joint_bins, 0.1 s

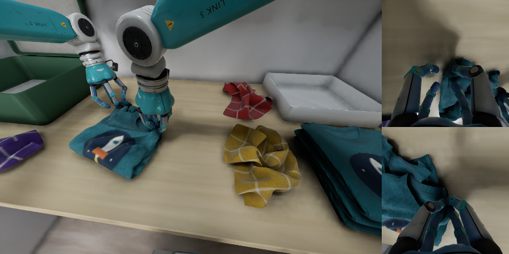R joints 88 -2 -98 61 -93 58 40, 432 122 845, 13 12 -98, -72 -67 -18, 2, tips 0 -5 125, 10 0 126, 0 10 126, -6 0 125. L joints 61 36 -59 40 -92 84 -36, 555 314 832, -16 -21 -96, 69 -72 4, 38, tips 0 26 123, 26 0 123, 0 -26 123, -26 0 123. Torso joints 493. Base. Head 5 42. Camera 160 7 1093, 74 7 -67, 9 -100 0

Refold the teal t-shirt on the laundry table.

128 128 128 128 128 128 128 0 128 128 128 128 128 128 128 128 128 128 128 128 128 128 128 128 128 128 128 79 128 129 129 130 128 128 128 126 128 127 128 129 128 128 128 128 128 128
